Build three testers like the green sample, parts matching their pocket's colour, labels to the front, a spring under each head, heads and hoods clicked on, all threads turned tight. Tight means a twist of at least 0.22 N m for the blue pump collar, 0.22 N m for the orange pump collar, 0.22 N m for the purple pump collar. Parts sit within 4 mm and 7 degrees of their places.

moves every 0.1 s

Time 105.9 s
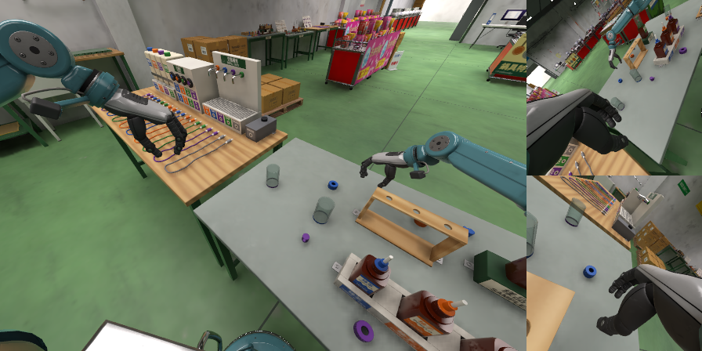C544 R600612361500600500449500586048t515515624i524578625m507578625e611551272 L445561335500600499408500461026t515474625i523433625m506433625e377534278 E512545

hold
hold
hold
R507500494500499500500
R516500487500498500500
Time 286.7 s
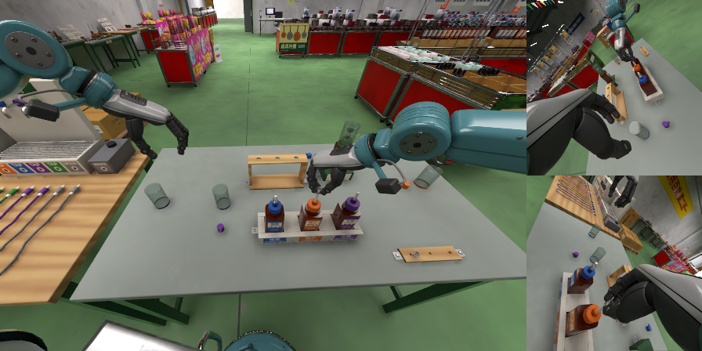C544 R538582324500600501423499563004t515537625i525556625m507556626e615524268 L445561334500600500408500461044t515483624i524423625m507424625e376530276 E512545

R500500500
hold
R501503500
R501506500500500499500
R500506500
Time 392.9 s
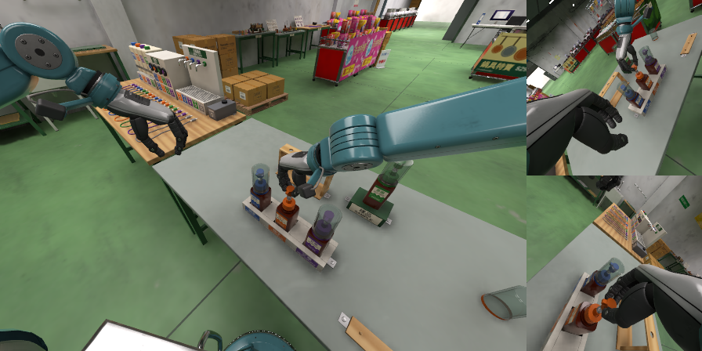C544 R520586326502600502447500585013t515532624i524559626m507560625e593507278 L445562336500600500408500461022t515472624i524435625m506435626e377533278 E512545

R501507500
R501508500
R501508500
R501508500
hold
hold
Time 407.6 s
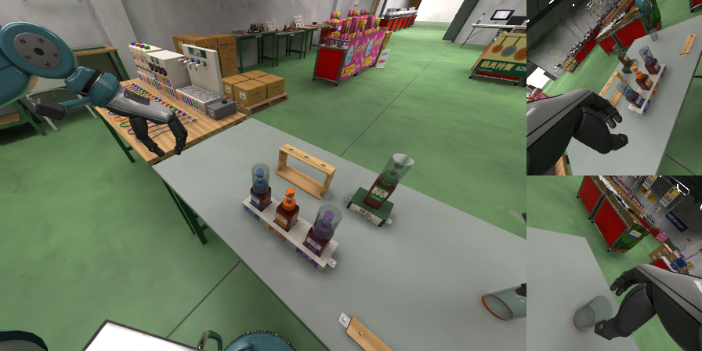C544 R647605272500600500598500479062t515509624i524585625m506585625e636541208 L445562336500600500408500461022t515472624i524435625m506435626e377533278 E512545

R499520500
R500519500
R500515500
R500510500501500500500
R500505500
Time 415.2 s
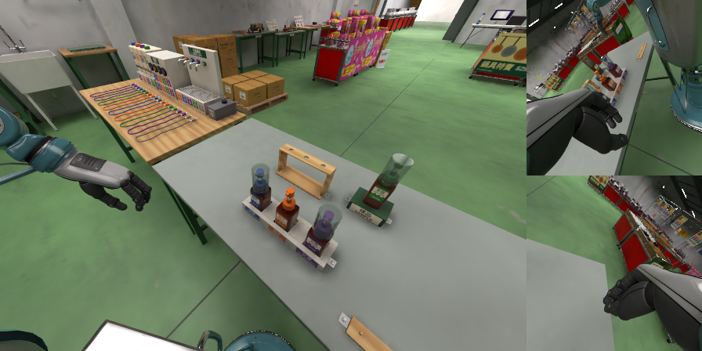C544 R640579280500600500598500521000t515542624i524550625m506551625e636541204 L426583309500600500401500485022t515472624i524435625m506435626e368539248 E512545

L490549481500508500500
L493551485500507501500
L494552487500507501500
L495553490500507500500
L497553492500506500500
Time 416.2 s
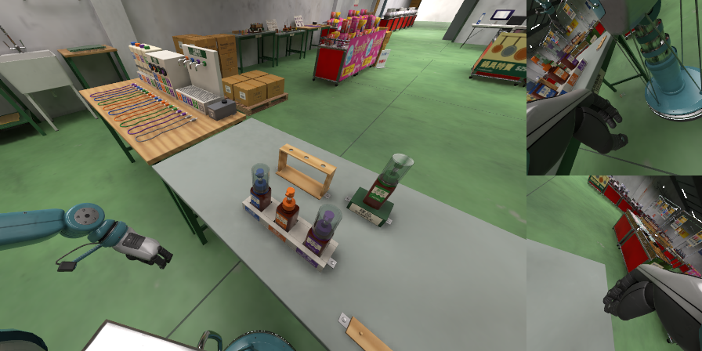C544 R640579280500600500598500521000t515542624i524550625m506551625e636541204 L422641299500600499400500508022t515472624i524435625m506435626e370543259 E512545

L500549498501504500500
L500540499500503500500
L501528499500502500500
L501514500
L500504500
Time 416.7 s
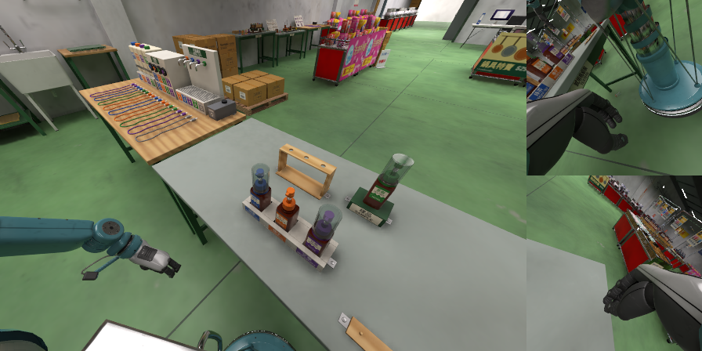C544 R640579280500600500598500521000t515542624i524550625m506551625e636541204 L422657298500600500401500512022t515472624i524435625m506435626e375550272 E512545

hold
hold
hold
R499489500500495500500 L500488500t500502500i500497500m500498500
R498477501500491500500t500497500i500505501m500505500 L501475501t500508500i500492500m500492500
R496466501500487500500t500483501i501517502m501518501 L501461502t500513500i500487500m500487500
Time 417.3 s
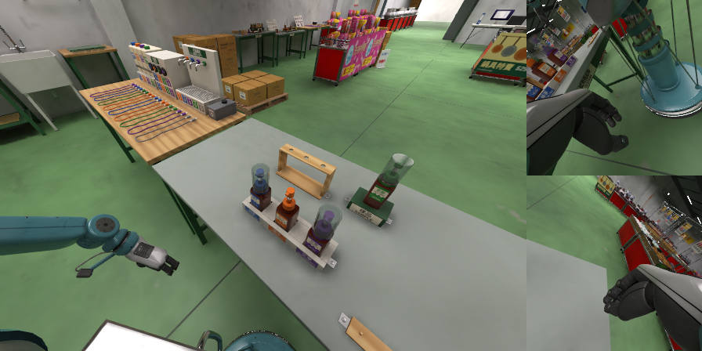C544 R639572280500600500595500530000t515541624i524553626m506553625e635541204 L423649299500600500401500512031t515476624i524430625m507430626e373548269 E512545

R493459503500484500500t500475500i501525500m500526500 L502453504t500517500i500484500m500483500
R487457505500482500500t500477500i500522499m500522500 L502452506499497498500t500518500i500483500m500482500
R481458507500482500500 L502456507498494496500t500517500i500483500m500483500
R475462510499482500500i499506500 L502461508496490493500
R471467512500482500500 L502465508495486491500
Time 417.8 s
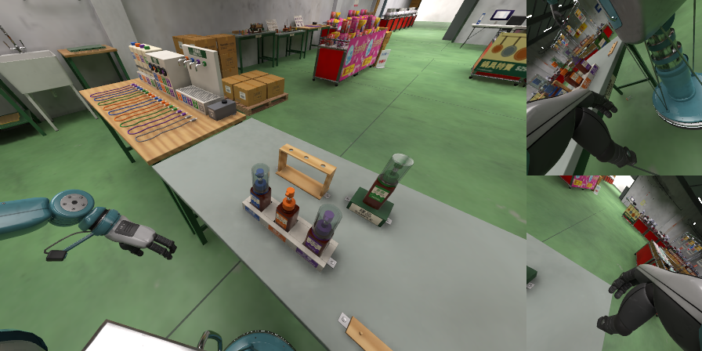C544 R631552283500600500582500557047t515516624i524578625m506578625e636535208 L424627302506600498400506503076t515498625i524407626m507407626e369542255 E512545

R466473514500482500500 L502467509494484490500
R463477515500482500500 L503467510494484490500t500501500
R460483516500482500500 L504467512493485491500
R458488517500482501500e497479517 L504468512492485491500
R457493517500482501500 L504469513492485491500
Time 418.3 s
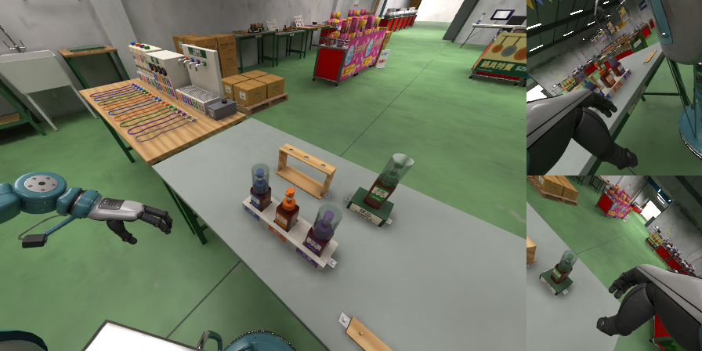C544 R608540292500600500555500583049t515515624i524579626m506578625e635524218 L426607308527596489407522469080t515501625i524406625m507405626e368540248 E512545

R457496517500482500500 L505469514492485492500
R457500517500482500500 L506469515491486492500
R458502518500482501500 L507470516490486492500
R457504517500482501500e493486521 L507471517490486492500
R457507517500482501500e492486521 L508472517490486493500
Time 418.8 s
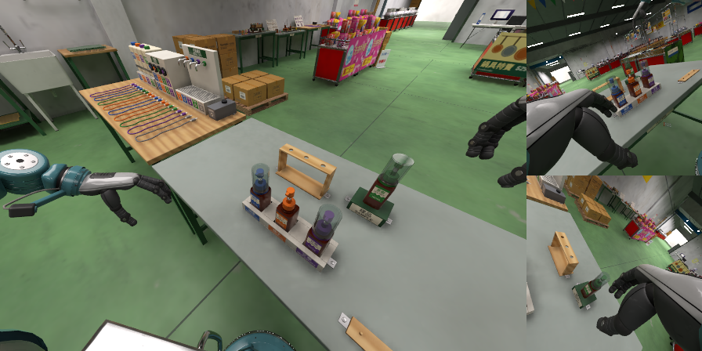C544 R584541301501600500524500597049t515515624i524579626m506578625e632515230 L430590316544588482423527442080t515501625i524406625m507405626e368539247 E512545

R458508517500482501500 L508473518489486493500
R458510517500482501500 L509473519488487493500
R458512517501482500500 L510473520488487493500
R459513517501482500500 L510474520488487493500
R459514516500482501500 L511475520487488493500
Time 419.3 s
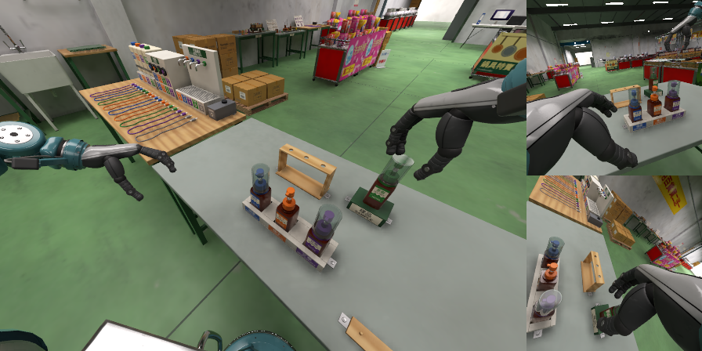C544 R562547310501600500491500600049t515515624i524579626m506578625e626511245 L436576326559577476443519420080t515501625i524406625m507405626e368539252 E512545

R460516516500482501500e485498528 L512476521487488494500
R460517516500482501500e484498527 L512477522486488494500
R461518516500482501500 L513478522486489494500
R461520516501482501500 L514479523485490494500
R462522515501482500500 L516480523485490494500
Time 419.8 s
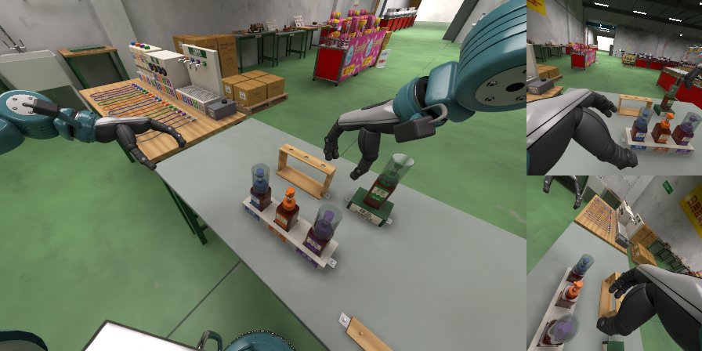C544 R540557319500600500458500591049t515515624i524579626m506578625e616512261 L444563338572562470462501408080t515501625i524406625m507405626e370539263 E512545

R463524514500482500500 L517481523485490495500
R464525514500482501500 L518482523484490495500
R467528514501482501500e479516525 L519484523484491495500
R471530512501483500500e481517522 L521485522484492495500
R480527508500486500500e487516516 L523486521483493495500e515494527
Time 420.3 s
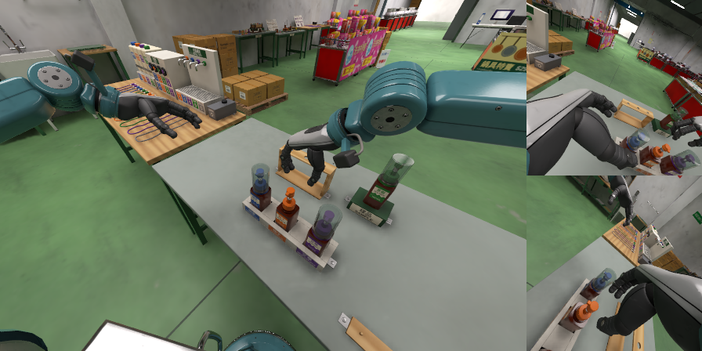C544 R522572325501600500431501572049t515515624i524579626m506578625e605520275 L455553350583545466476475406080t515501625i524406625m507405626e376538277 E512545

R489521504500490501500 L524488521483493495500
R496512501 L527491519483493495500
L530496516483494495500
R500500500500500500500 L532500512483495496500
L532504507483495496500
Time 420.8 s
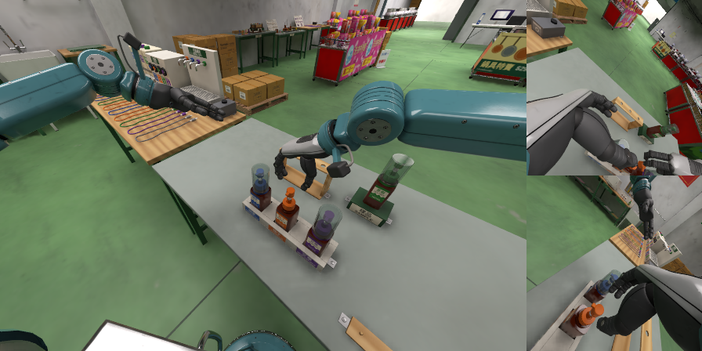C544 R520576326500600500426500567049t515515624i524579626m506578625e603524278 L471550359589527464482448417080t515501625i524406625m507405626e386536291 E512545

R500500500 L528507501484496496500
L522508497487497497500
L513505497493499498500
hold
L500500499500500500500
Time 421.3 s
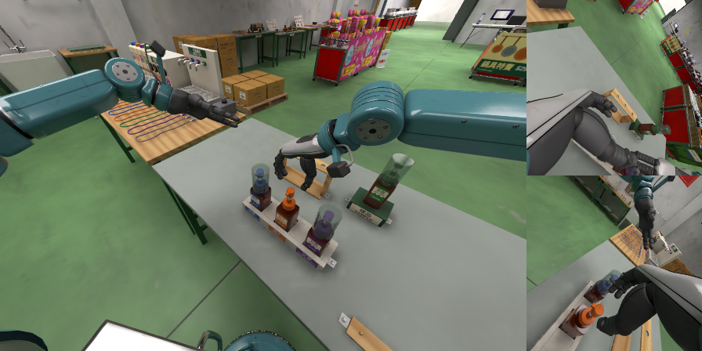C544 R520576326500600500426500567049t515515624i524579626m506578625e603524278 L479552358591517463482436425080t515501625i524406625m507405626e390537296 E512545

hold
L500500500
R500501500
R500506500500499500500
R501513500
R501520500
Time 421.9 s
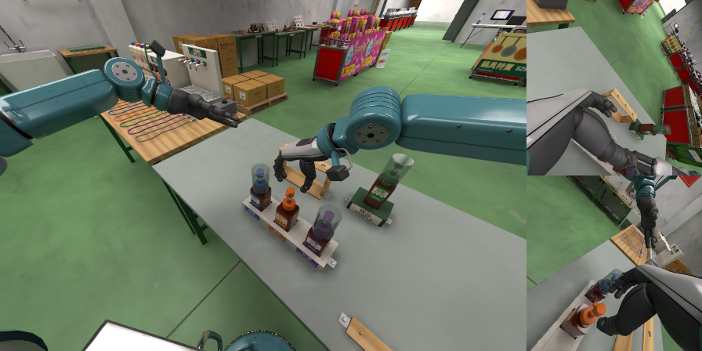C544 R520579326500600500425500567049t515515624i524579626m506578625e603525278 L479552358591517463482436425080t515501625i524406625m507405626e390537296 E512545

R501526500
R500531500
R500533500501500500500e499516503
R500529500e499512502
R500523500
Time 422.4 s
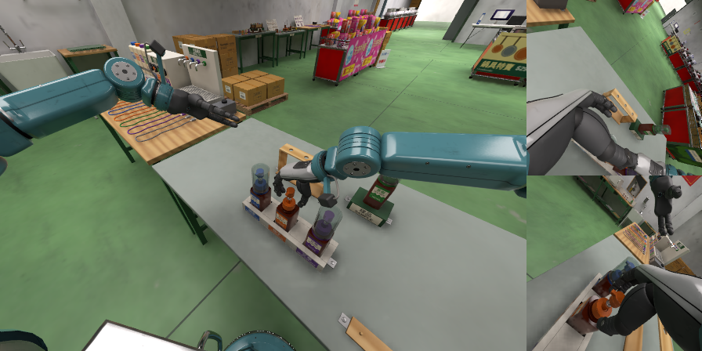C544 R520595326500600500426500567049t515515624i524579626m506578625e603533280 L479552358591517463482436425080t515501625i524406625m507405626e390537296 E512545

R500515500
R500510500
hold
hold
hold
Rt500506500i500494500m500495500
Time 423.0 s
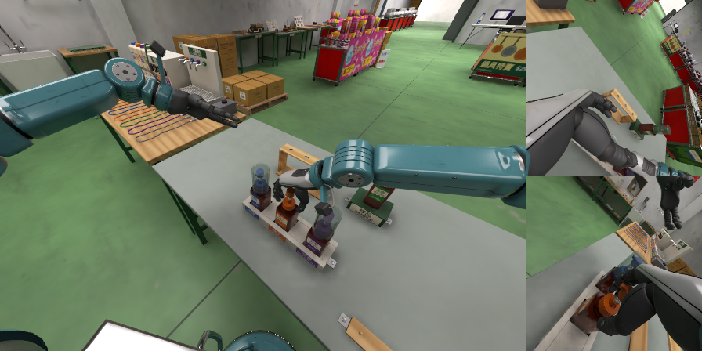C544 R520600326500600500426500567049t515515624i524579626m506578625e603536280 L479552358591517463482436425080t515501625i524406625m507405626e390537296 E512545

R500500500
Ri500494500m500495500
Rt500504500i500494500m500495500
Rt500504500i500494500m500495500
Rt500504500i500493500m500495500
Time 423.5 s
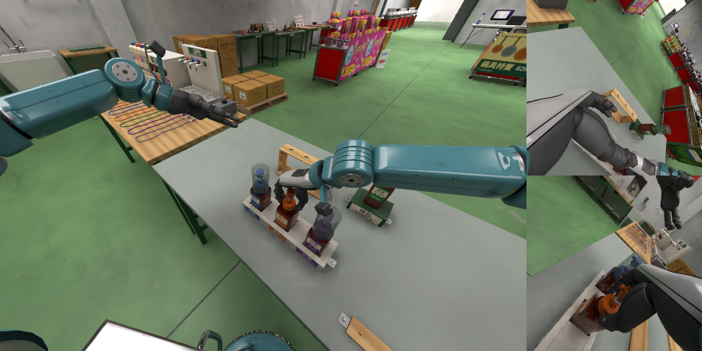C544 R520600326500600501426500567033t515522624i524569626m506570626e603536280 L479552358591517463482436425080t515501625i524406625m507405626e390537296 E512545

Rt500504500i500496500m500495500
Rt500499500i500499500m500494500
Rt500505499i499495499m500498499
Rt501516496i499490497m500494497
Rt502522495i498489497m500493497
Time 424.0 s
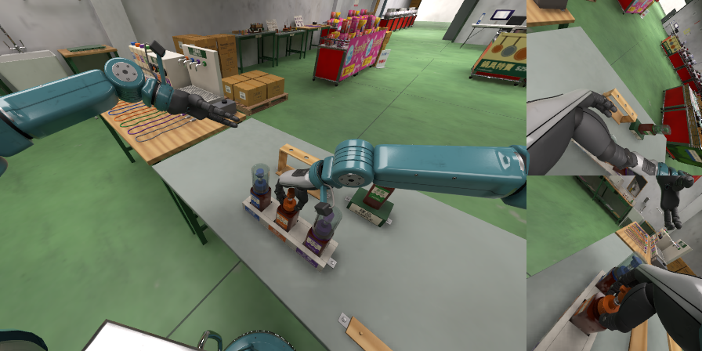C544 R520600326500600501426500567029t515523624i524566626m506566625e603536280 L479552358591517463482436425080t515501625i524406625m507405626e390537296 E512545

Rt502520495m500493497
R500498500t502520495i498489497m499492497
R500495500
R500489500
R500484500
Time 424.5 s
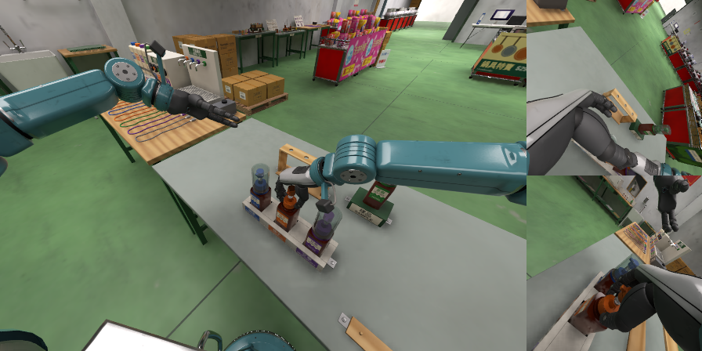C544 R520596326500600501426500567028t515524624i524566626m506566625e603535280 L479552358591517463482436425080t515501625i524406625m507405626e390537296 E512545

R500482500
R500481500t502522494i498488497m500491497
R500481500t503524493i498486496m500490496
R500484500t503527492i498485496m500489496
R500489500i498485495
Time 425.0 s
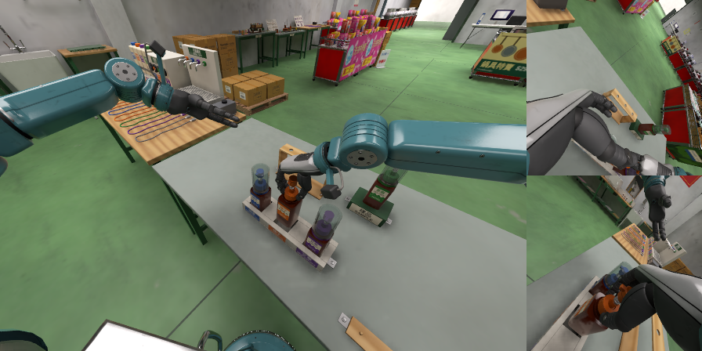C544 R520587326500600501426500567027t515524624i524566626m506566625e604530279 L479552358591517463482436425080t515501625i524406625m507405626e390537296 E512545

R500495500
hold
hold
R504489502
R510478504e505487494
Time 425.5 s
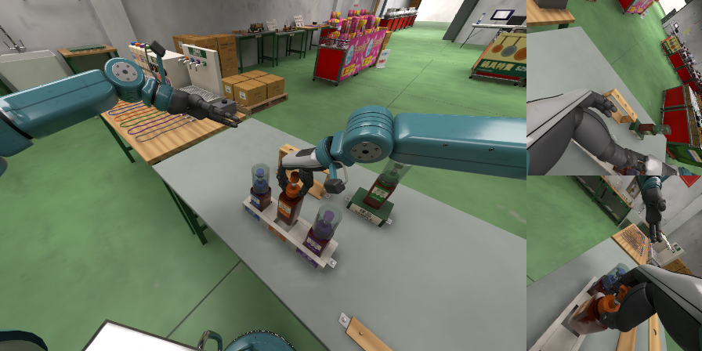C544 R521585326500600500426500567027t515524624i525566626m506566625e604529278 L479552358591517463482436425080t515501625i524406625m507405626e390537296 E512545

R519469505e510483489
R524467504
R523474503501501504500
R518483501503502509500
R514490500505503513500
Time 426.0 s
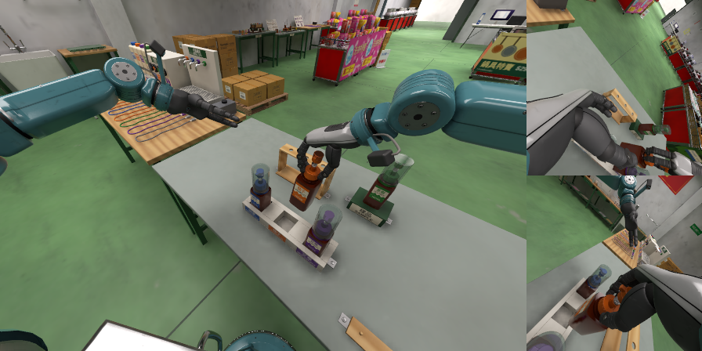C544 R532570328491600504427491568027t515524624i525566626m506566625e613525271 L479552358591517463482436425080t515501625i524406625m507405626e390537296 E512545

R511493499506503516500
R511494499506503517500
R511495499506504518500
R511495500505504518500
R511496499505503518500
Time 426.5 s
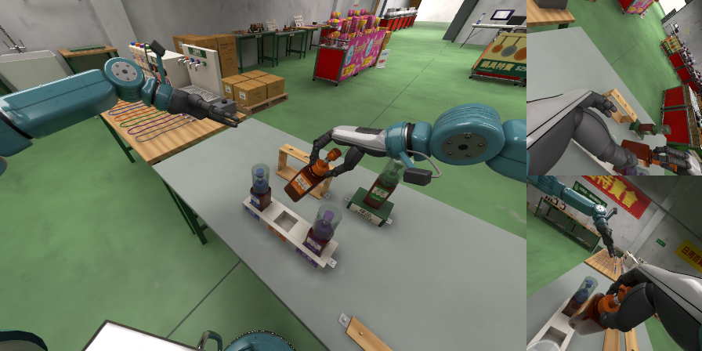C544 R537567329460590516440461570027t515524624i525566626m506566625e624535258 L479552358591517463482436425080t515501625i524406625m507405626e390537296 E512545

R511496499505503518500e514516477
R511497499505503518500e512516478
R511497499505503518500
R511497499505503518500
R511497499504502518500
